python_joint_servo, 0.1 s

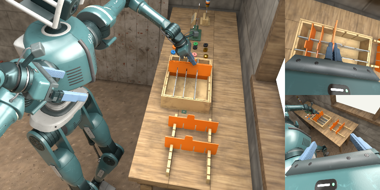R joints 58 78 7 123 -45 91 -1, 273 -244 541, 36 73 -58, 90 -43 1, 110. L joints 88 102 -108 112 -121 40 41, 402 531 152, 57 15 -81, 26 -97 0, 3. Torso joints 450. Base. Camera 694 -680 1031, -32 67 -67, 90 44 0
right.servo_j([1.006, 1.362, 0.127, 2.147, -0.785, 1.580, -0.025])
right.gripper.move(0.110)
left.servo_j([1.528, 1.782, -1.885, 1.962, -2.120, 0.706, 0.710])
left.gripper.move(0.003)
torso.move(0.450)
base.move(0.000, 0.000, 0.000)

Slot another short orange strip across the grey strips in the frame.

left.servo_j([1.506, 1.760, -1.922, 1.941, -2.169, 0.657, 0.759])
left.gripper.move(0.000)
